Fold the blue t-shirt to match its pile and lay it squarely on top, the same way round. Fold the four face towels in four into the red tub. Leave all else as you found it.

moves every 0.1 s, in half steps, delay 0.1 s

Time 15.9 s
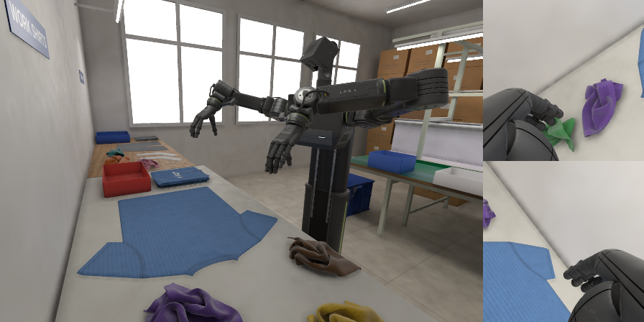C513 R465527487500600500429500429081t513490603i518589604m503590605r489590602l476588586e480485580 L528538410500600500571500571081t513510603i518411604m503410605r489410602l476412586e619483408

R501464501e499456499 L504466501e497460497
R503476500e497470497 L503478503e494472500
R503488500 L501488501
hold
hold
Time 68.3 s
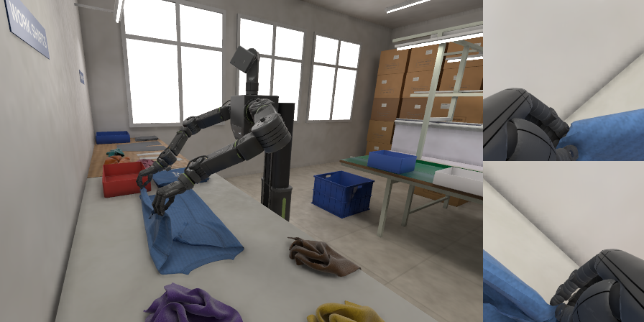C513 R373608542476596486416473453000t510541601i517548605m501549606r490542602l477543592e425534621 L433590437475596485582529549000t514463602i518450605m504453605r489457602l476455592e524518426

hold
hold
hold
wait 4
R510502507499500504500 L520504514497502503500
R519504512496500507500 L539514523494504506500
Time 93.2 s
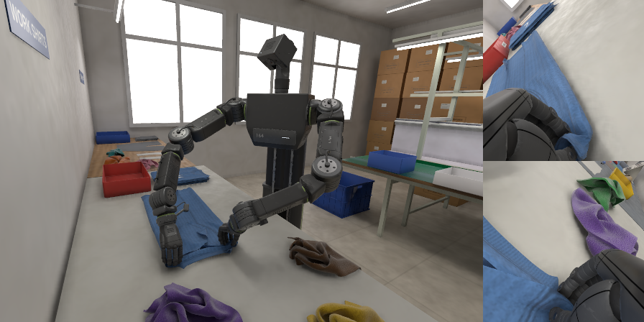C513 R450622416499600501549502413002t514536602i517551605m503550605r489547602l477547592e438538497 L494622440495600508549509413002t513464602i518451605m503449605r489453603l476452592e571552433

R493476519500500500500e479474513 L493476519l500501500
R486458529 L488460530497500497500i499508497m500505498r500502499
R481446537499500499500r500498500 L482446539t501489495
R481440543499500499500m500496499 L481440543496500499500
R480438547 L480438544i500509497
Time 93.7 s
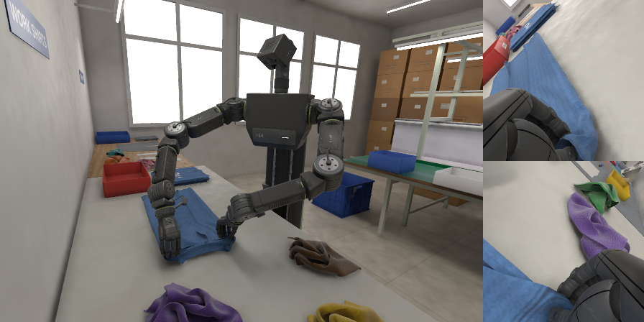C513 R447615421500600501549501413002t514536602i517551605m503550605r489546603l477547592e431531502 L492615445497600506549507413001t513464602i517450605m503450605r489454602l476453592e571549431

R480436547499500499500t501510496 L478438546497500500500
R478436549499500499500 L477436547499500499500
R477434550499500499500i500490497 L476434551497500497500
R476432551499500499500t501511496l500499500e469454559 L476432551
R474430553499500499500 L476432554496500499500
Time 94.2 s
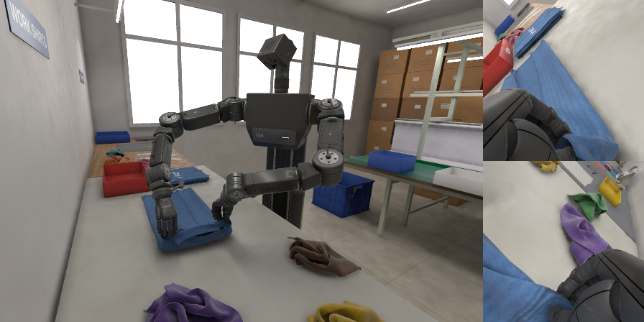C513 R442602431500600499549499413001t514536602i518550605m503550605r489546603l477547592e423521514 L487602454498600504549504413001t513464602i517450605m503450605r489454602l476453592e569544428

R474428556499500499500m501496498 L474430556
R473428557499500499500i499489496m501495498r501498500l500499500 L473428557496500499500
R473426557t500512495 L472428559497500497500
R473428560499500499500 L472428559496500499500
R472428561 L472428561497500497500
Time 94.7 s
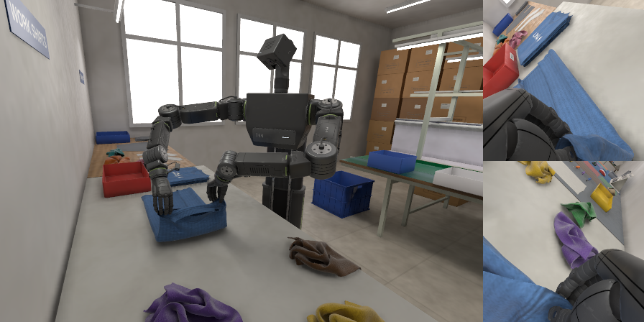C513 R436588442501600498549498413001t514537603i518551606m504549605r490545603l477546592e419513529 L480588465500600501549501413001t513464602i517450605m503450605r489454602l476453592e562537427

R470428563497500497500 L470428563496500499500
R469428564 L469430564496500499500
R467432566 L469432567496500499500
R467434566499498499500 L469434567497500497500
R467438566 L469438567497500497500
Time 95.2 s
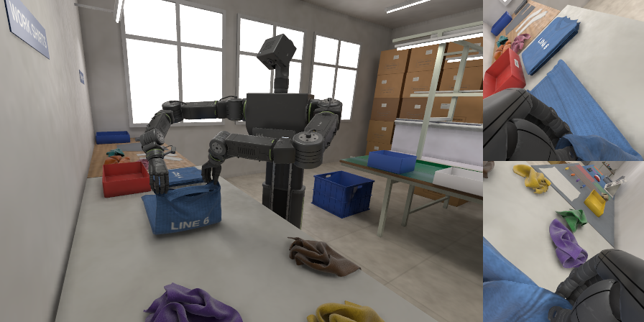C513 R429574455502600496549495413001t514537603i518551606m504549605r490545603l477546592e418509546 L474574478501600498549497413001t513464602i517450605m503450605r489454602l476453592e551530429

R466440567497500497500 L468442569496500499500
R468446569 L468448569496500499500
R466452570497500497500 L466452570496500499500e439454535
R466460570 L466460570494500497500e437446540
R466470570 L466470570494500497500
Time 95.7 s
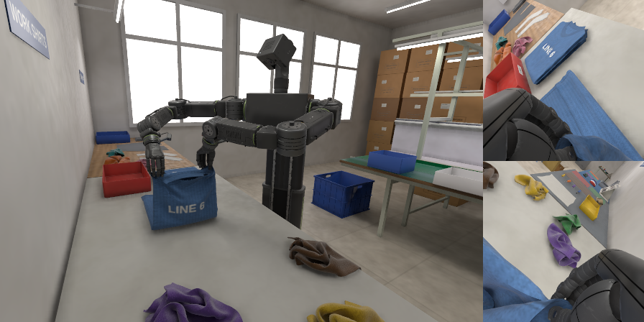C513 R422564469503600494549493413001t514537603i518551606m504549605r490545603l477546592e422507561 L466563492503600495549494413001t513464602i517450605m503450605r489454602l476453592e538521436

R472480559499500499500 L473480557
L484490537
R495494517
L502498504
hold
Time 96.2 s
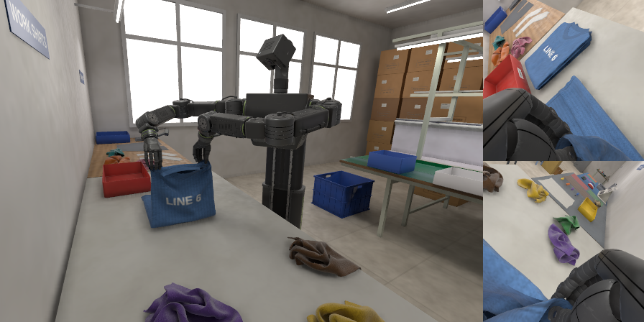C513 R418561476504600493549492413001t514537603i518551606m504549605r490545603l477546592e424506567 L462561499504600493549492413001t513464602i517450605m503450605r489454602l476453592e532517441

R503498500 L504498501
hold
hold
hold
hold
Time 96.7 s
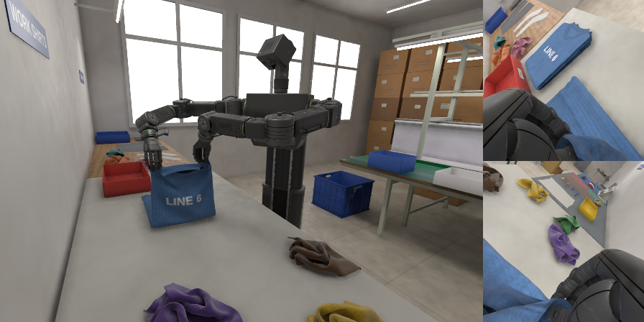C513 R418561476504600493549492413001t514537603i518551606m504549605r490545603l477546592e424506567 L462561500504600493549492413001t513464602i517450605m503450605r489454602l476453592e532517441

hold
hold
hold
hold
hold
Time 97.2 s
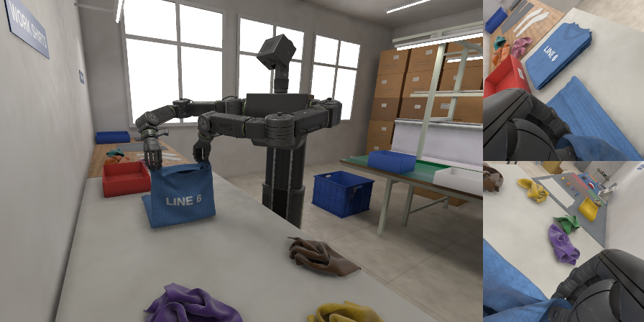C513 R418561476504600493549492413001t514537603i518551606m504549605r490545603l477546592e424506567 L463561499504600493549492413001t513464602i517450605m503450605r489454602l476453592e533517441

hold
hold
hold
hold
hold
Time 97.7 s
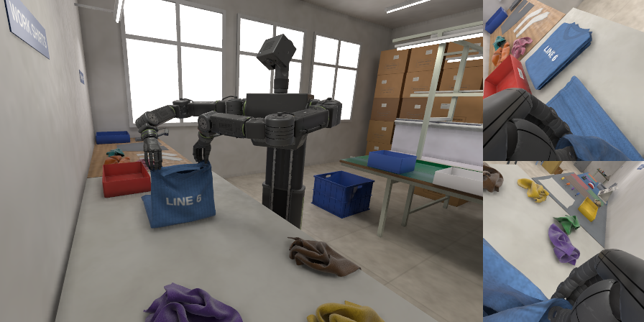C513 R418561476504600493549492413001t514537603i518551606m504549605r490545603l477546592e424506567 L463561499504600493549492413001t513464602i517450605m503450605r489454602l476453592e533517441

hold
hold
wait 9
R504498498 L504498498
L506498497 B499499500
R507498496 L507498496 B498498500
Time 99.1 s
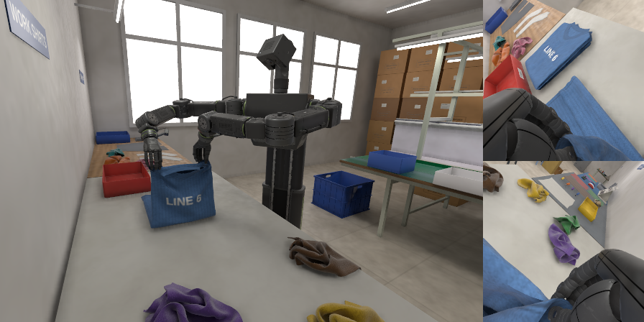C513 R418561476504600493549492413001t514537603i518551606m504549605r490545603l477546592e424506567 L463561499504600493549492413001t513464602i517450605m503450605r489454602l476453592e533517441

R507498496 L507498496 B498497500
R508498494 L507498496 B498496500
R508498491 L508500491 B497496500
R508498489 L508500489 B497495500
R511498488 L511498488 B496495500
